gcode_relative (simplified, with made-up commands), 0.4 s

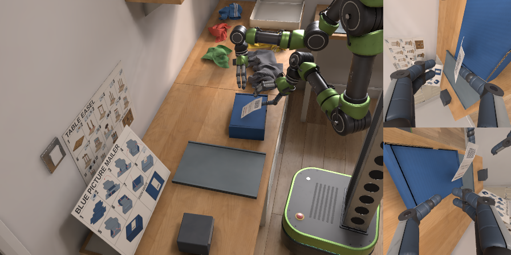R 527 -52 155, -24 74 -63, 2 65 76, 20, tips 0 -19 146, 12 18 146, -12 18 147. L 413 62 192, 79 37 -48, -48 -11 -87, 45, tips 0 31 145, 12 -30 147, -12 -30 147. Base. Camera 138 1261 1221, 34 -64 -70, -92 -38 -10

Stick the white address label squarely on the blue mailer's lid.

T1 G91 G1 X0.0 Y0.2 Z0.0 A0.0 B0.0 C0.0 S20.3
T2 G91 G1 X21.3 Y-31.2 Z-5.1 A0.0 B0.0 C0.0 S45.1
